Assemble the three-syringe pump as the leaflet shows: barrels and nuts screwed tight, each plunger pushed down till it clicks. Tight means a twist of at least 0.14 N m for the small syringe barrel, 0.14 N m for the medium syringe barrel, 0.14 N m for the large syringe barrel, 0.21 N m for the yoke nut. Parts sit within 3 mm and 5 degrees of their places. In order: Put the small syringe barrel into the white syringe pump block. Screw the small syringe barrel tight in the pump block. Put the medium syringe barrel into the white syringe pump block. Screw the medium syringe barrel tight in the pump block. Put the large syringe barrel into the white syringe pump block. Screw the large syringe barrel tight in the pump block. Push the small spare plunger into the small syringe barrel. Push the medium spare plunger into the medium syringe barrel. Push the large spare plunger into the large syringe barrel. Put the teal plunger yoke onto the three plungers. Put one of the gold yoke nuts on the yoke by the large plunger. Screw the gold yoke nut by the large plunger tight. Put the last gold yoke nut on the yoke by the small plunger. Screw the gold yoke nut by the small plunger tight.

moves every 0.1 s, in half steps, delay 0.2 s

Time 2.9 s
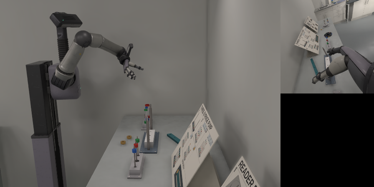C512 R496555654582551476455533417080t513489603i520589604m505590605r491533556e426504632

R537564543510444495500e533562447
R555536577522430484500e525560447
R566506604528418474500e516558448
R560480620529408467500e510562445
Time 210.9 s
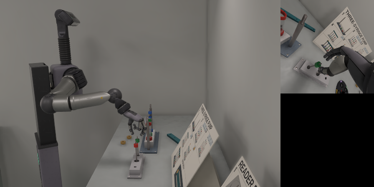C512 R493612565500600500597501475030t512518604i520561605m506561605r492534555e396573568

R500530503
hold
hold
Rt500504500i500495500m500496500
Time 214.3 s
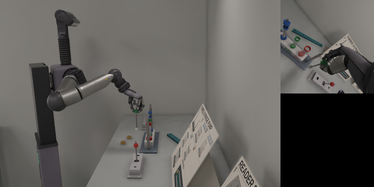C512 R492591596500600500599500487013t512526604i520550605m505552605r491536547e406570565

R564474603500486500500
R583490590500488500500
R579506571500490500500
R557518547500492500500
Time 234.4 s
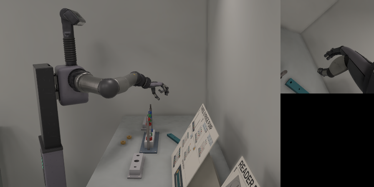C512 R530587643541591510584458534039t512513604i520565605m505565605r492534555e463557562

B512448497
B509458498
B506470499
R493496508 B504483500
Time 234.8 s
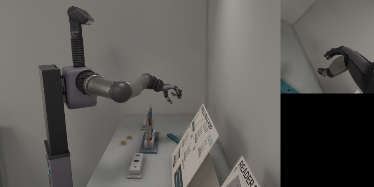C512 R545587621541591510585458533039t512513604i520565605m505565605r492534555e478557541

hold
hold
hold
hold
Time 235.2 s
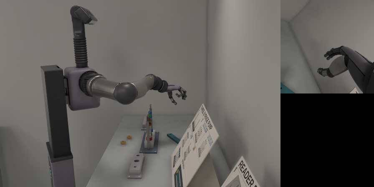C512 R549587616541591510585458533039t512513604i520565605m505565605r492534555e483556534

hold
hold
hold
hold
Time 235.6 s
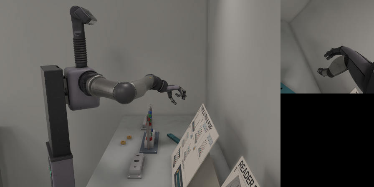C512 R548587616541591510585458533039t512513604i520565605m505565605r492534555e483557534

R499520502499500504500
R500546500498500509500
R502580501497500513500
R502606501494500516500
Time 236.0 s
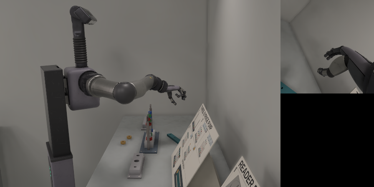C512 R548589616540591510585459533039t512513604i520565605m505565605r492534555e483557534

R503620503493500520500
R502628501493500526500
R503628503492500533500
R504626501490500539500
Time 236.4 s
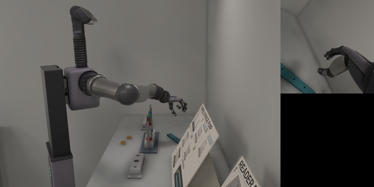C512 R549606616531595507589468534039t512513604i520565605m505565605r492534555e485559535

R504622501489500541500
R504614501490500539500
R502592501494502529500e528522532
R500566500
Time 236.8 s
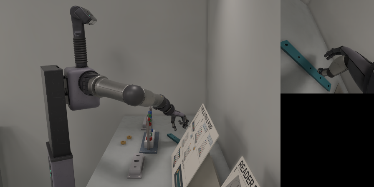C512 R549627616510600502593490535039t512513604i520565605m505565605r492534555e491561541

R499538502
R499516502
R499504502
hold
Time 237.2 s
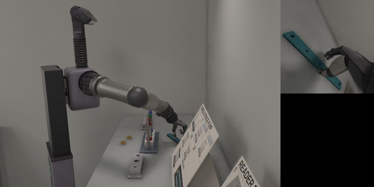C512 R549638616500600500594500534039t512513604i520565605m505565605r492534555e495564546

hold
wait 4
R499512502
R499524502
R499532502
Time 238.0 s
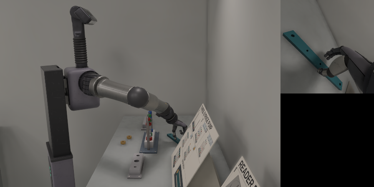C512 R549639616500600500594500535039t512513604i520565605m505565605r492534555e495565546

R499528502
R497520500
hold
hold
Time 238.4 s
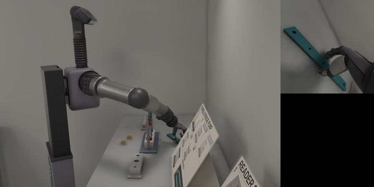C512 R549643616500600500594500535039t512513604i520565605m505565605r492534555e496566547

Rt500504500i500496500m500496500
Rt500505500i500495500m500495500
Rt500505500i500495500m500495500
Rt500504500i500495500m500495500
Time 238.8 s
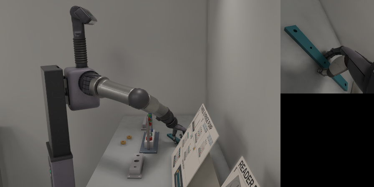C512 R549644616500600500594500535036t512515604i520564605m505564605r492534555e496567547

Rt500504500i500495500m500495500
Ri500495500m500495500
Rt500499500i500499500m500499500
Rt501505499i499498499m500498499r500500499
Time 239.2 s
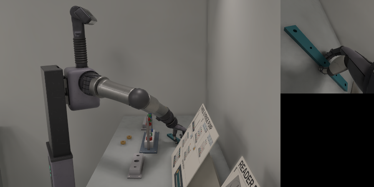C512 R549644616500600500594500535026t512519604i520558606m505558606r492534555e496567547

Rt501511498i499495499m500496498r500500497
Rt501515496i499493498m500493497
Rt501513497
Rt501514497i499492498m499493498r500500498
Rr500500498
Rr500500498
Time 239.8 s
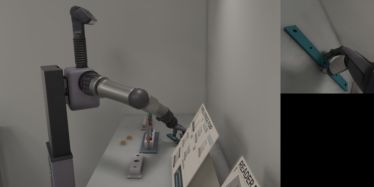C512 R549644616500600500594500535023t513521604i520557605m505557605r492534552e496567547

Rr500500498
hold
Rr500500498
R499486502
R499462502
R499432502t501514496i500493498r500501499
R499406502500504500500
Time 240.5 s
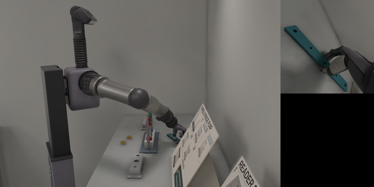C512 R549644616500600500594500535023t512521604i519557605m505557605r492534549e496566547

R499388502500508500500
R497380503500510500500
R497378503500510500500r500501499
R499380502500510500500
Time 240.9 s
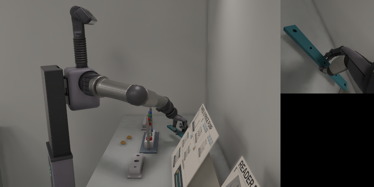C512 R549629616500600500595500532023t512521604i520556605m505557605r492535548e494562544

R497380500500510500500
R497382500500510500500e495476496
R496380502500510500500e497478497
R499382502499510502500e503476505
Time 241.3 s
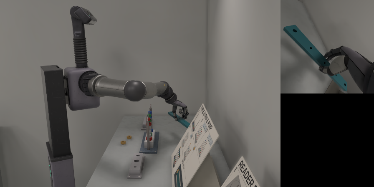C512 R549609616500600500596500526023t512521604i520557605m505557605r492536547e493557542

R497384492500510500500e499476502
R493390475498510499500
R486412446498512499500
R481442409500512500500
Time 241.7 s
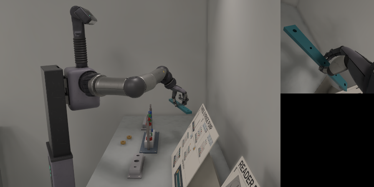C512 R549590615500600500598500521023t512521604i520557605m505557605r492536547e493553542

R476470384500518500500
R472488373500528500500
R473500379500536500500
R476510397499538502500
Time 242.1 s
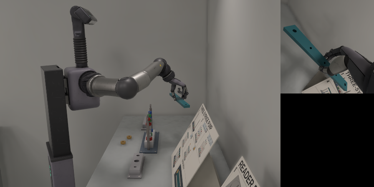C512 R546581600500600500599500512023t512521604i520557605m505557605r492536547e485552535

R482522423499532502500
R488532453
R494532474
R496522489
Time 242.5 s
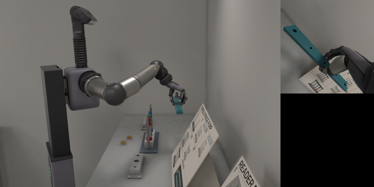C512 R542583584500600500600500493023t512521604i520556605m505557605r492536547e473556528

hold
hold
hold
hold
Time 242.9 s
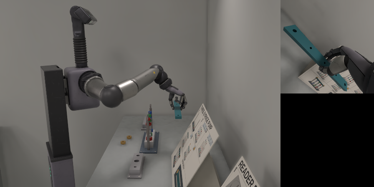C512 R542587581500600500600500490023t512521604i520556605m505557605r492536547e470558526

B499503500
B497513500
B494527501
B491540501
B488550502
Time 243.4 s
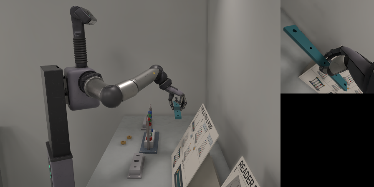C512 R541588582499600500600501490023t512521604i520556605m505557605r492536547e469558528

R495494506 B486556502
B486559502
B486559502
B487555502
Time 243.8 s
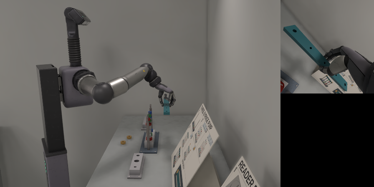C512 R528587601500600500600500491023t512521604i520556605m505557605r492536547e457558545

B489547501
B492537501
B494524501
B497510500
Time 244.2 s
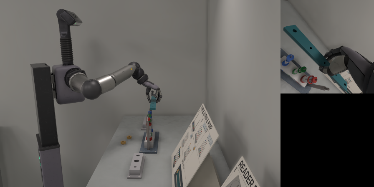C512 R514587621500600500600500491023t512521604i520556605m505557605r492536547e443558565

hold
hold
hold
hold
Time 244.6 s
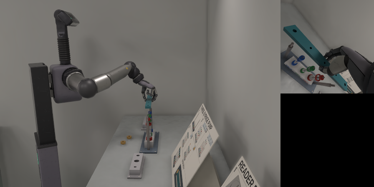C512 R510587626500600500600500491023t512521604i520556605m505557605r492536547e439558570

hold
hold
hold
R494516495
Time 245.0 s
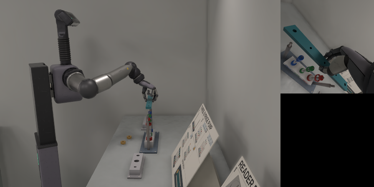C512 R510587626500600500600500491023t512521604i520556605m505557605r492536547e439558570

R488532492500502500500
R488544492
R492542493
R494530498
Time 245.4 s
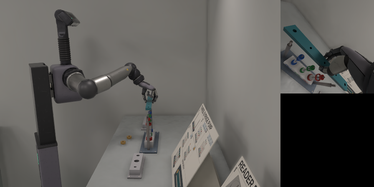C512 R510590625500600500600500491023t512521604i520556605m505557605r492536547e438558570

R497514500
hold
hold
hold
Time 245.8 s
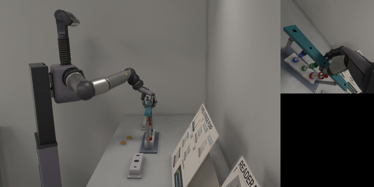C512 R509595624500600500600500491023t512521604i520556605m505557605r492536547e436559569

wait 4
R500500503498502499500
R500504503497504500500
R500508503
R500512503
R500512503
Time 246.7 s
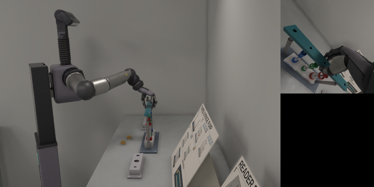C512 R509596624500600499599500489023t512521604i520556605m505557605r492536547e436559569

R499512502
R497512503
R497512503
R497512503
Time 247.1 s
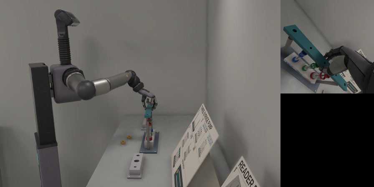C512 R509599624499600499599501489023t512521604i520556605m505557605r492536547e437559569

R499512502
R499512502
R499512502
R499512502
